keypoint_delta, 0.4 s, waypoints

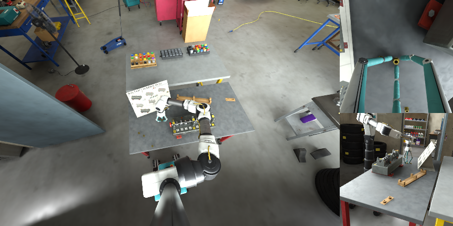R -87 1121 495, 0 100 0, 5 0 -100, 29, tips 0 -21 200, 18 10 200, -17 11 199. Base. Camera 1135, 0 89 46, 100 0 0

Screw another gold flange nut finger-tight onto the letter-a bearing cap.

R500501500499501492499501507t500505500i495498500m503497501 B500500500
